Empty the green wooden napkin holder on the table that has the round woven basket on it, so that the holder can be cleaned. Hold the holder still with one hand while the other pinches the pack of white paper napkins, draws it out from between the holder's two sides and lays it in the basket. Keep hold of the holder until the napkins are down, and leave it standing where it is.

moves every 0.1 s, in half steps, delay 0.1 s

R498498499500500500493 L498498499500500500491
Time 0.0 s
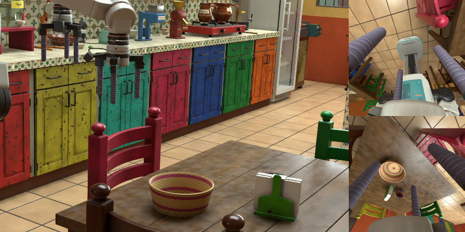C514 R461594682500600500417500556116e367503672 L404579768500600500583500444116e312509734

R515502494498494499500 L506510484497498495500
R544510487492484494487 L521528460492496484481
R569518479487476491500 L536544437488496476500
R582520475485472491493 L545554423486494470491
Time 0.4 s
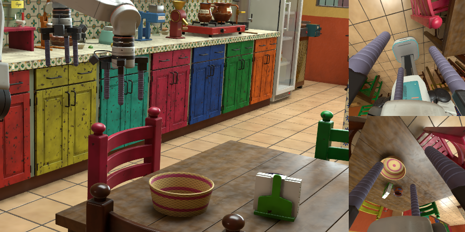C514 R470596680504600495412505547103e374503673 L409585760510599495584489446097e310508734

R588522474485472489500e569512522 L548556418484492467500
R588522474484470487493e565516523 L547554416484492467491
R587520476484470487500e565516519 L546554419484494467500
R589518476484470487494e565518515 L545556417483494465491
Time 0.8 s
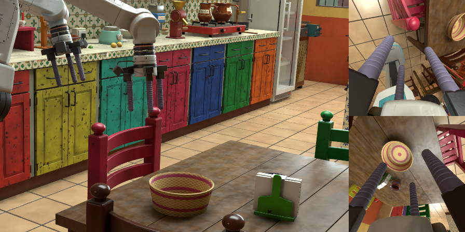C514 R490601674512598486404516525089e389505677 L420598742534593485581463454079e307507734

R589520476484470487500e563520511 L546554419484492467500
R587520476484470487500e560522510 L546552420484492467500
R587518476484470487493e560522508 L544550421484494467490
R583518479487472489500e557524506 L543550423484494469500
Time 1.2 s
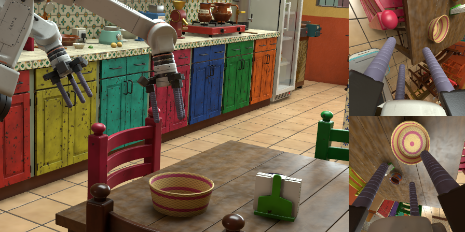C514 R510606669524595478403524500076e403509678 L431611725556580477571440464059e310510740

R582518480487472489500 L542548428484494469500
R582516480484472487500 L540546430484494469500
R582516480486472487500 L535540436484494469500
R578516481487472489500 L530532447484494469500
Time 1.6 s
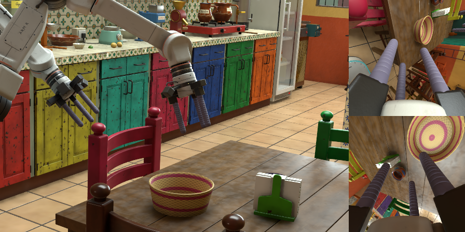C514 R528611665535590475407530478076e415515677 L440621709573563471557422475059e319523754

R576514481487474489500 L528524456484494469500e541598582
R578514483487474489500 L534530454488494476500e554588544
R583516479485470489500 L546542443e571576503
R581518478484468487500 L552544446499500494500e570562483
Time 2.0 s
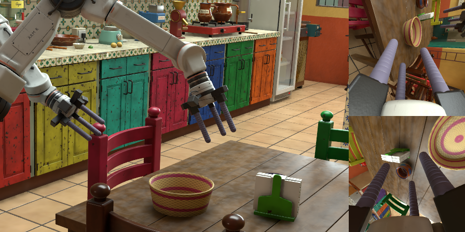C514 R546615661546585474416532456076e426521674 L449629699582548470545412484059e331540763

R572516482486470487500 L552538462
R559510489486470487500 L533522482
R549508492484472487500 L509506496
R557516488489480490500
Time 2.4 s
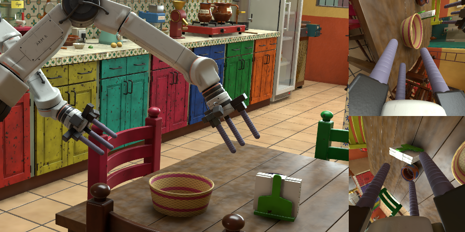C514 R561619657558578477431532435076e434526671 L457635693583547470544412484059e339547759

R571530480
R568542477
R551544481
R527526491
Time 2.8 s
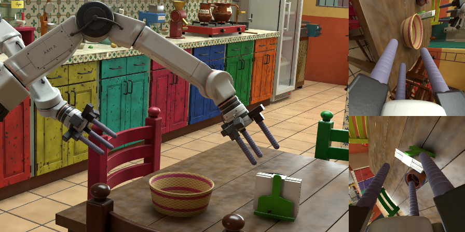C514 R575628653560577477434532432076e446537666 L457635693583547470544412484059e339547759

R506506499
hold
hold
hold
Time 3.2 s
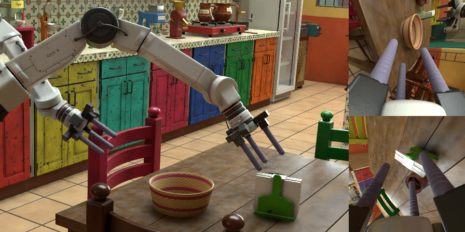C514 R576629653561576478434532432076e447539666 L457634694583547470544412484059e339547760

hold
hold
R494494500 L496496499
hold
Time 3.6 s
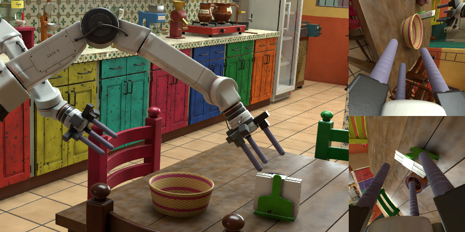C514 R576629653560576478434532432076e447538666 L457635694583547469544412484059e339547759

hold
hold
R517520494
R534540487500502500500
